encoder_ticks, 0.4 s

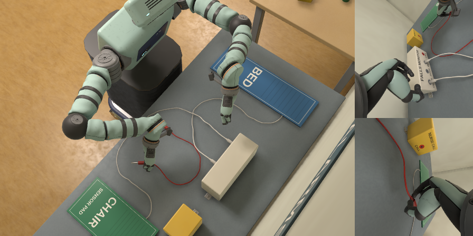R joints 119 92 -113 129 104 -119 140, 446 -405 845, -30 -29 -91, 69 -73 0, 5, tips 16 26 91, 15 48 92, 6 38 53. L joints 107 28 -51 75 99 -90 28, 612 -85 985, 18 9 -98, -45 90 0, 14, tips 14 -21 90, 14 -59 91, 5 -36 62. Torso joints 122. Base. Camera 882 -588 2280, -30 27 -92, 77 64 -6
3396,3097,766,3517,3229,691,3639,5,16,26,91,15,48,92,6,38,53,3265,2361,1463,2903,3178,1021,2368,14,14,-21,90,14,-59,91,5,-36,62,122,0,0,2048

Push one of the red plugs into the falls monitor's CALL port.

3353,3130,816,3568,3063,810,3443,0,17,39,84,18,36,85,6,38,53,3264,2361,1463,2903,3178,1021,2368,14,14,-21,90,14,-59,91,6,-36,62,122,0,0,2048
